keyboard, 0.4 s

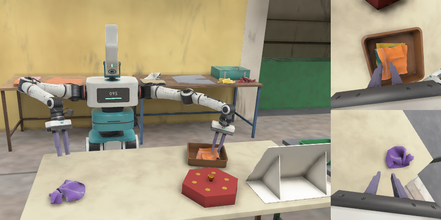R -487 676 1368, 22 91 -36, -49 -22 -85, 39. L 323 742 1613, -20 98 2, -97 -20 11, 24. Base. Camera 1606, 1 30 95, 100 -4 0

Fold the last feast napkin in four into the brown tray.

L> a1 r34 k1 l6
